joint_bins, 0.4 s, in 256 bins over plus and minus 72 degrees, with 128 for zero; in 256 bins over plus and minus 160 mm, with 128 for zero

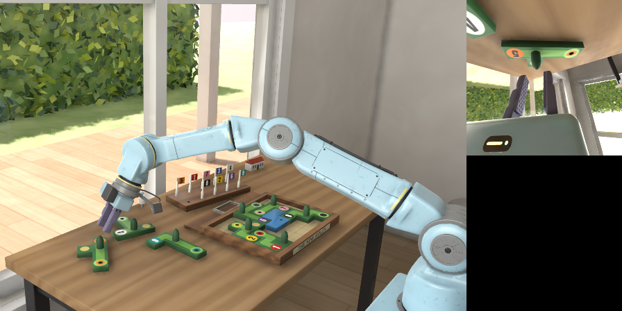R joints -9 65 30 47 -22 61 -65, 746 324 853, 16 46 -87, -94 33 0, 26. Torso joints 423. Base. Camera -131 1047 1407, 56 -77 -31, -80 -60 5

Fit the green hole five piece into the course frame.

127 129 128 125 128 130 126 94 128 128 128 128
